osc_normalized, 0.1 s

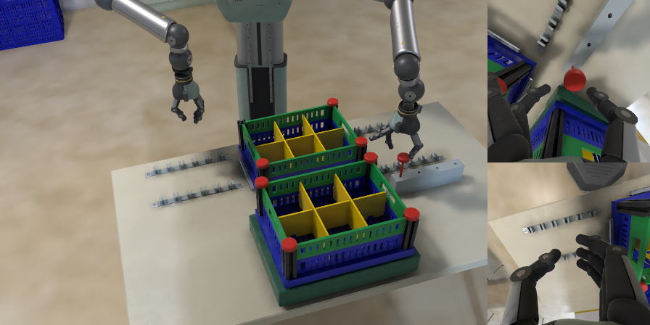R 468 -218 236, 0 0 -100, -17 99 0, 24, tips 0 -22 145, 23 20 147, 0 20 147, -23 19 147. L 592 502 189, 0 0 -100, 65 76 0, 58, tips 0 38 145, 23 -102 129, 0 -37 147, -23 -101 131. Base. Camera 1972 151 1314, -76 -9 -65, -8 100 -6

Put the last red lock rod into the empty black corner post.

[0.000, 0.000, 0.000, 0.000, 0.000, 0.000, 0.62, 0.000, 0.000, 0.000, 0.000, 0.000, 0.000, 0.000, 0.000, 0.000, 0.000, 0.000, 0.000, 0.004, 0.027, -0.038, 0.000, 0.000, 0.000, 0.15, 0.000, -0.019, 0.001, 0.000, 0.000, 0.000, 0.000, 0.026, 0.000, 0.000, 0.000, 0.000, 0.000, 0.000, 0.000]
